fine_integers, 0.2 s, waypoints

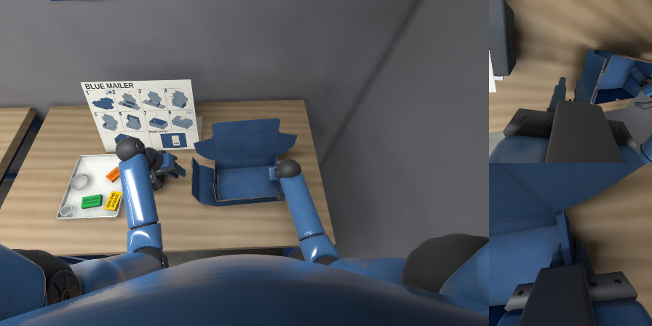R 506 -150 21, 40 2 -92, 7 -100 1, 22. L 470 226 124, 12 -37 -92, 5 -93 38, 20. Base. Head -2 61. Camera 88 -2 877, 49 -2 -87, -3 -100 0
50574,-15020,2118,-30708,-1187,-6379,2215,47037,22649,12401,27527,996,1491,2022,0,0,0,-332,10680

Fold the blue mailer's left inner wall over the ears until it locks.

50942,-15039,180,-30752,-1002,-6807,2215,47628,21727,7641,26682,972,1118,3822,-4,-5,0,-345,10680
